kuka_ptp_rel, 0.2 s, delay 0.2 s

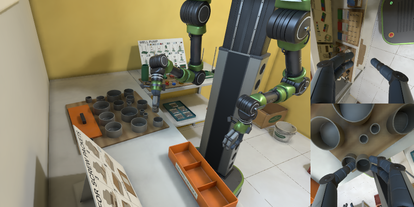R joints 6 -18 139 27 -91 142, 367 -199 894, 0 -1 -100, -77 -64 0, 29, tips 0 -23 145, 12 24 146, -12 24 146. L joints -15 -45 135 0 -103 1, 217 183 779, 44 -12 -89, -86 22 -46, 40, tips 0 29 145, 12 -28 147, -12 -28 147. Torso joints 597. Base. Camera 1026 439 1450, -62 -60 -51, -71 70 4

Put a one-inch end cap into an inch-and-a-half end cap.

R: PTP_REL {A1 -1.09, A2 -0.30, A3 -1.06, A4 -0.57, A5 1.93, A6 0.62}
R: GRIP(14.5)
L: PTP_REL {A1 -0.08, A2 -0.02, A3 0.01, A4 0.01, A5 0.02, A6 0.09}
L: GRIP(39.4)
